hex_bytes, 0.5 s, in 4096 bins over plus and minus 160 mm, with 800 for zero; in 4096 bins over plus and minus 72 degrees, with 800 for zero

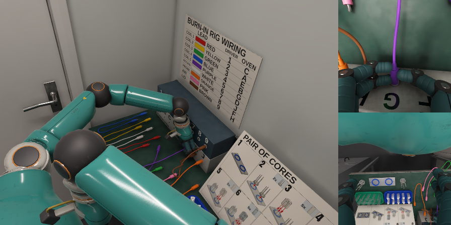R -108 514 231, 0 100 0, -52 0 85, 126, tips 0 -75 146, 12 74 147, -12 74 147. L 123 805 713, 21 98 -4, -45 13 88, 5, tips 0 12 128, 12 -10 129, -12 -11 130. Base. Camera 840, 4 64 76, 100 -6 0

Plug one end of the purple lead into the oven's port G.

800800800800800800000800800800800800800800800800800800800800800800E0B8008ED86D80073F84680073D859800800800
